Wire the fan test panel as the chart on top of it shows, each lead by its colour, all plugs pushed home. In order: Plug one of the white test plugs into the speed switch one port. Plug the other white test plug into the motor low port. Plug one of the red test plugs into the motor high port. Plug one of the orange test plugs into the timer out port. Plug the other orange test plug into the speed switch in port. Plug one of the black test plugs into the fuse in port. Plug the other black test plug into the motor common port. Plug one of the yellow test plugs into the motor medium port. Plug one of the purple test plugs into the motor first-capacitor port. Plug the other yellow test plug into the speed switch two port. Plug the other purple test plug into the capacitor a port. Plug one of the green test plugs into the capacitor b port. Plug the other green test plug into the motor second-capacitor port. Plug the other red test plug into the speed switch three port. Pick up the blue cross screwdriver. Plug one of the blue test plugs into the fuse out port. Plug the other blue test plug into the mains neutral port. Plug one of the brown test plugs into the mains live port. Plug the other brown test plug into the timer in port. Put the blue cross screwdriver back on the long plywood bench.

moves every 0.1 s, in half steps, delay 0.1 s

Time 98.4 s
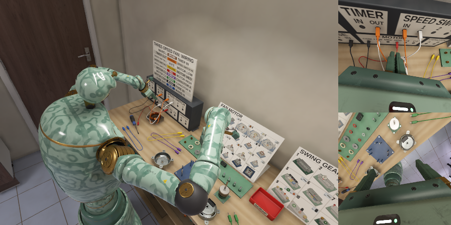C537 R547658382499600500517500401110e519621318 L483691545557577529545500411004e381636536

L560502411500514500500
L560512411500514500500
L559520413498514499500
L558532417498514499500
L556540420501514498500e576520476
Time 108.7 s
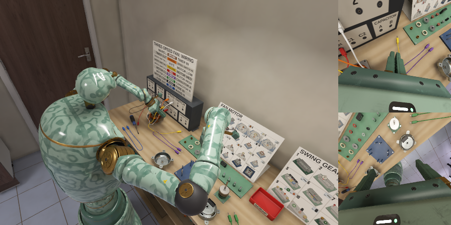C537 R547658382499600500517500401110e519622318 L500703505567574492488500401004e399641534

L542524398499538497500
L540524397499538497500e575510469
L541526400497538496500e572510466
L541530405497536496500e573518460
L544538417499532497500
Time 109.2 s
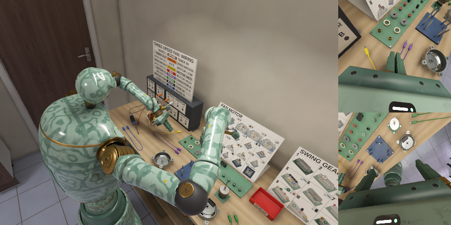C537 R547658382499600500517500401110e519621318 L511709479562573470457500410004e419645527

L545538435499526497519
L533530458498514499500
L522518477500504500500
L513510491
L506504496
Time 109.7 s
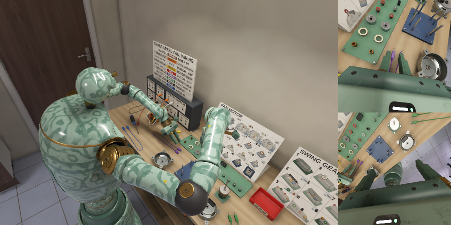C537 R547658382499600500517500401110e519622318 L522718461554571456437499422023e433653517

hold
hold
hold
L505536498
L510568494
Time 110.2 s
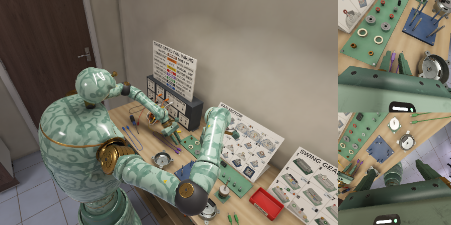C537 R547658382499600500517500401110e519622318 L523720461555571456437500422023e433654516

L507560495
L503538499
L498520499
hold
L498504499
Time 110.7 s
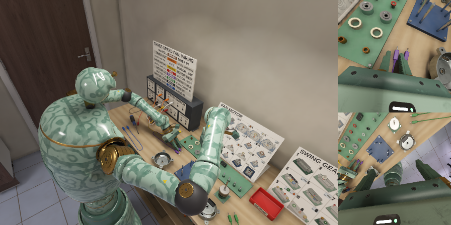C537 R547658382499600500517500401110e519622318 L525731460555571456437500422023e435663512

hold
hold
L498504499500500500478
hold
hold
hold
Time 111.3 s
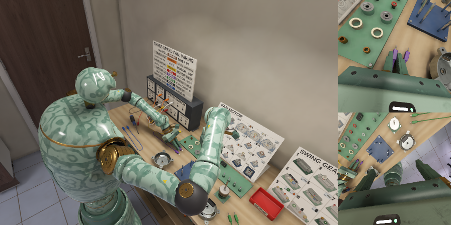C537 R547658382499600500517500401110e519622318 L525731460555571456438501422011e434663512

L496500498
L490476502e499472511
L484450510500494500500e493446523
L479438525502482501500e484432532
L475444539499470502500
L472458553499464502500
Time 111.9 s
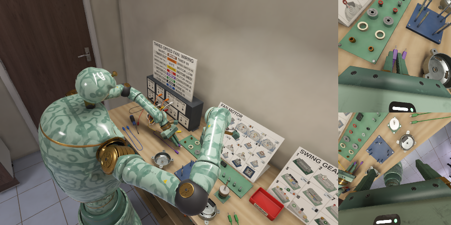C537 R547658382499600500517500401110e519621318 L522723463558571460443501418011e433654516

L470470563499462502500
L472478568498462499500
L472486571498462499500
L472490571500462500500
L472492573502462501500
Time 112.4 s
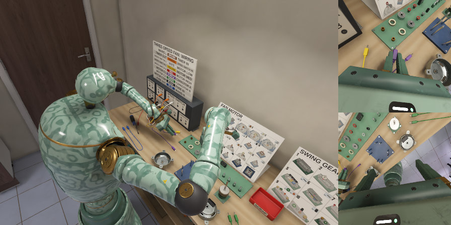C537 R547658382499600500517500401110e519622318 L514715480568571482475500403011e419653526

L473492574500462500500
L474494572500462500500
L474496572500462500500e471500510
L478496574500462500500
L481498575502464501500
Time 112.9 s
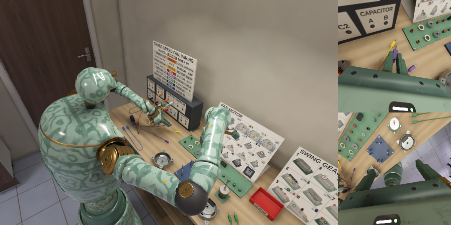C537 R547658382499600500517500401110e519621318 L507713498570571505507500400011e407656530

L484502574502462501500
L492504576500462500500
L497506576500462500500
L497510576500462500500
L496510573500464500500e508502497
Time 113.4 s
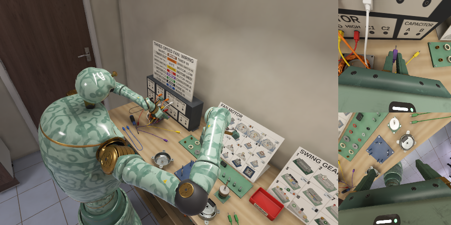C537 R547658382499600500517500401110e519621318 L503714521563571531545500411011e404657531

L480516568500474500500e492500503
L469518560502486501500
L479512539500494500500
L497504516500498500500
L505500504
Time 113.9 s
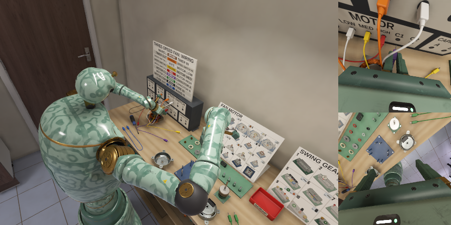C537 R547658382499600500517500401110e519622318 L499718538555571544562500422011e402658532

hold
L502498501
hold
hold
hold
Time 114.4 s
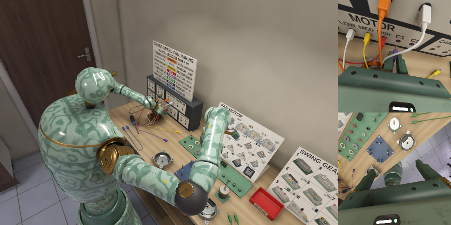C537 R547658382499600500517500401110e519622318 L500718539555571544562500422011e403658531

L513510506
L526520510499500502500
L526514510
L519504511
L514498511
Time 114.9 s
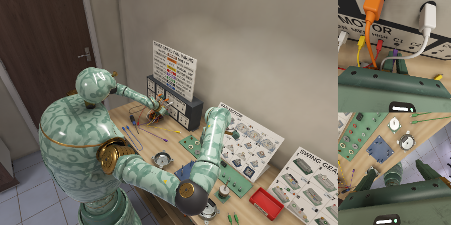C537 R547658382499600500517500401110e519622318 L504721541554572544562501422011e407660530

L514498513
L511498510
hold
hold
hold
L511500510
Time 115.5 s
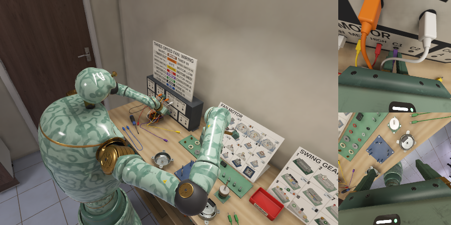C537 R546658382499600500517500401110e519622318 L507721542554572543562500422011e409660529

L515502514
L517504515
L517504515
L514504513
L512504512
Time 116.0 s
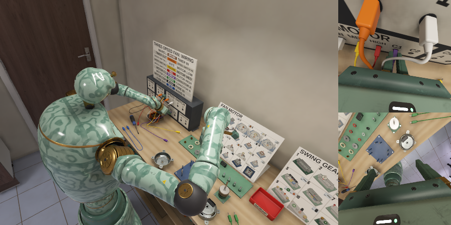C537 R546658382500600500517500402110e519622318 L508721543555572543562500422011e410660528

L507502508
L501500503
hold
L502500501
hold
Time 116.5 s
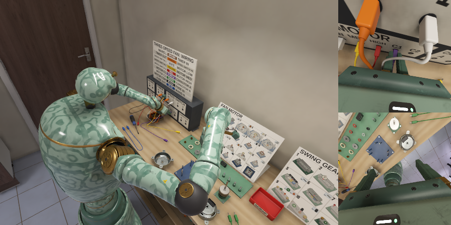C537 R547658382499600500517500401110e519622318 L508721543555572544562500422011e409660529

hold
L502500501497500501511
hold
L500500500
hold
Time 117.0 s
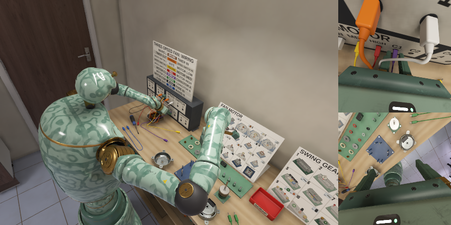C537 R547658382499600500517500401110e519622318 L508721543555572543562500422022e409660529

L496494498
L486474489e491478509
L473450478499502502485
L463430471501512503500
L461420470499522502500
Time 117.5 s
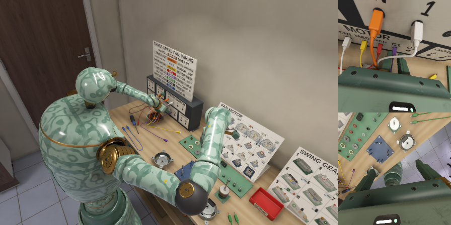C537 R547658382499600500517500401110e519622318 L504714540555572542561500421004e406657531

L466418470499532502500
L474424466498536504500
L495450446498538504500
L516480430499540502500e506480501
L533508427499538502500e527496495
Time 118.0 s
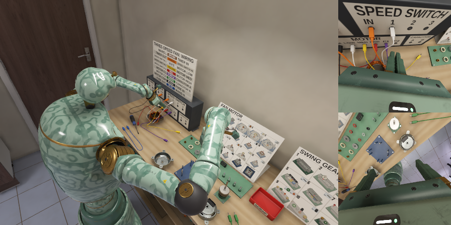C537 R547658382499600500517500401110e519621318 L499697529564574523533500406004e394647535

L540528431498538504500
L543536434499538502500
L543542434499538502500
L542544436499538502500
L542546440501538503500
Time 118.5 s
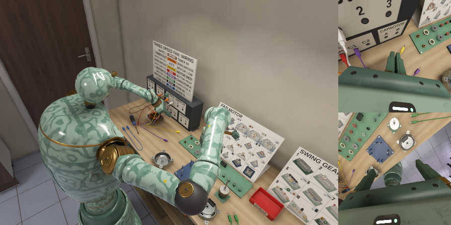C537 R547658382499600500517500401110e519621318 L509704512566575501502500400004e405649532

L542548458501534503500
L540550477500526500519
L532538489500514500500
L523524493
L513512495
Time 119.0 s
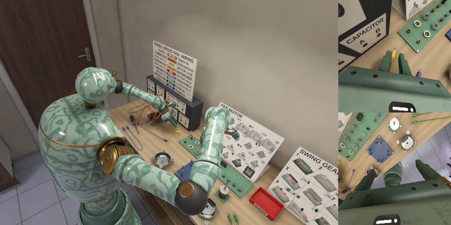C537 R547658382499600500517500401110e519621318 L521718502562577484475500403023e418656526

L505504498500500500500
L503500499
hold
hold
hold
L504536497500502500500
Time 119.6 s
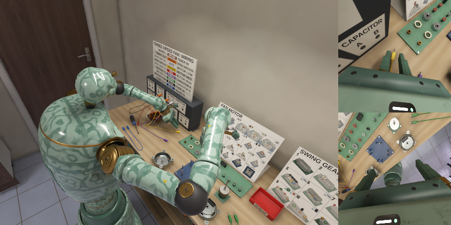C537 R547658382499600500517500401110e519621318 L522719501562577484474500403023e420657524

L506570496e515536483
L504564495e512532484
L501538498e505522489
L500516500501500498500e501510494
L498508499
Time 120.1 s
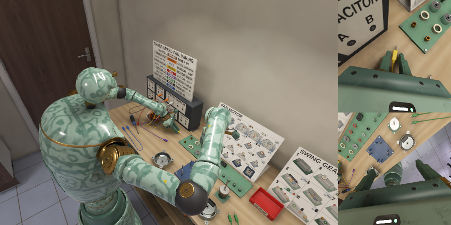C537 R547658382499600500517500401110e519622318 L524730501561577483473500404023e423664521

hold
hold
hold
L500504500499500502478
hold
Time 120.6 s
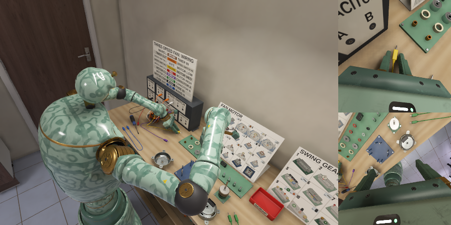C537 R547658382499600500517500401110e519621318 L524732501562576483473501404018e422664521

L499504497
hold
L497500496
L495480493
L489456490500498500500
L490442493500486500500
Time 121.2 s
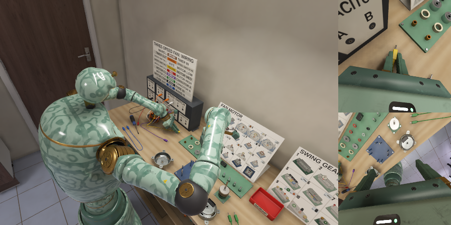C537 R547658382499600500517500401110e519621318 L523731501562577483473500404011e422663521

L492440494500472500500
L492442498500466500500
L489444504500466500500
L484448510499466502500
L479450516499466502500
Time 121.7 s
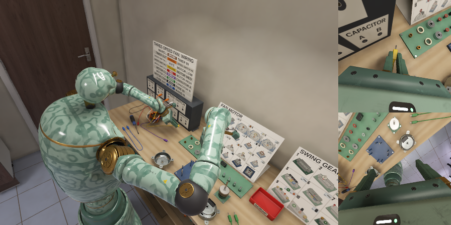C537 R547658382499600500517500401110e519621318 L521714500564576498497500400011e419655525

L474456523500466500500
L471460528500466500500
L467462531499466502500
L466466530499466502500
L467468533500466500500
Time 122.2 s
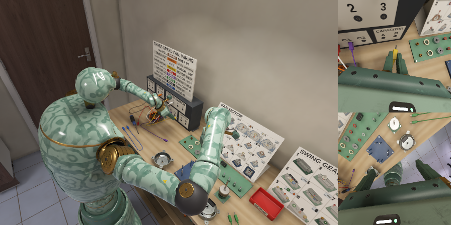C537 R547658382499600500517500401110e519621318 L514702506562576519529500404011e416649528

L467468535500464500500e493472505
L469468536499464502500
L476472540499468502500
L496482545499478502500
L516490550499488502500
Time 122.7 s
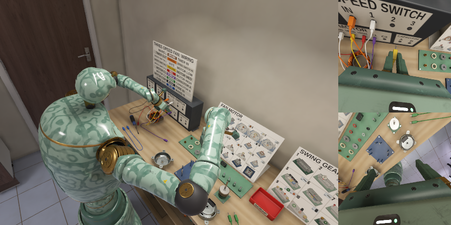C537 R547658382499600500517500401110e519621318 L506693516553576537558500418011e413643530

L524496538
L521500521500498500500
L513500511
L506498505
hold
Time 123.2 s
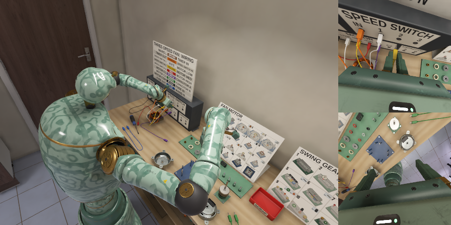C537 R547658382499600500517500401110e519621318 L510692525550577540562500422011e416643529

hold
hold
L513510504
L527520509
L526514510
